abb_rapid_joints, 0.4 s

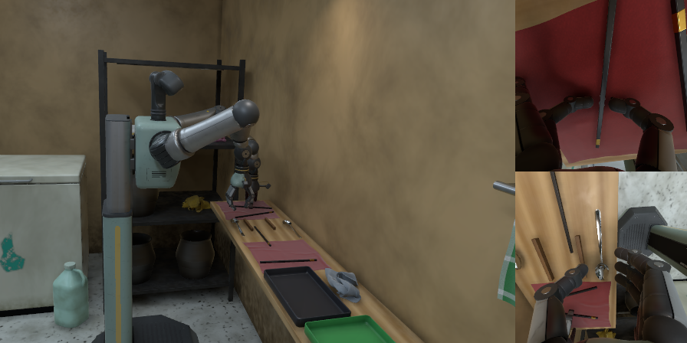R joints 127 35 -122 133 -63 16 3, 389 -154 113, -1 0 -100, -100 -2 1, 40, tips 0 -29 145, 23 28 147, 0 28 147, -23 28 147. L joints 107 24 -125 100 -59 11 -122, 527 135 2, 0 -1 -100, -28 -96 1, 20, tips 0 19 129, 23 -103 129, 0 -18 130, -23 -103 129. Torso joints 707. Base. Camera -91 -1903 691, 29 93 -23, 96 -29 6
T_ROB_R: MoveAbsJ [127.4,34.6,-121.8,133.4,-62.9,16.4,2.9], vmax, fine, tool0;
T_ROB_R: g_MoveTo 39.7;
T_ROB_R: Set_thumb [0.0,-29.0,144.9];
T_ROB_R: Set_index [23.0,28.4,146.9];
T_ROB_R: Set_middle [0.0,28.4,146.9];
T_ROB_R: Set_ring [-23.0,28.4,146.9];
T_ROB_L: MoveAbsJ [107.2,23.7,-125.2,100.0,-59.2,10.7,-121.9], vmax, fine, tool0;
T_ROB_L: g_MoveTo 19.6;
T_ROB_L: Set_thumb [0.0,19.4,128.8];
T_ROB_L: Set_index [23.0,-102.6,129.1];
T_ROB_L: Set_middle [0.0,-17.9,130.1];
T_ROB_L: Set_ring [-23.0,-102.9,128.9];
Set_torso [707.4];
Set_base [0.0,0.0,0.0];

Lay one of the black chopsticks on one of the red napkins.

T_ROB_R: g_MoveTo 40.1;
T_ROB_R: Set_thumb [0.0,-29.8,145.6];
T_ROB_R: Set_index [23.0,28.4,147.0];
T_ROB_R: Set_middle [0.0,28.4,147.0];
T_ROB_R: Set_ring [-23.0,28.4,147.0];
T_ROB_L: MoveAbsJ [106.9,23.7,-125.3,99.8,-59.0,10.6,-122.1], vmax, fine, tool0;
T_ROB_L: g_MoveTo 18.2;
T_ROB_L: Set_thumb [0.0,18.0,128.8];
T_ROB_L: Set_index [23.0,-102.4,129.3];
T_ROB_L: Set_middle [0.0,-16.3,130.5];
T_ROB_L: Set_ring [-23.0,-103.5,128.2];
Set_base [0.1,0.0,0.0];
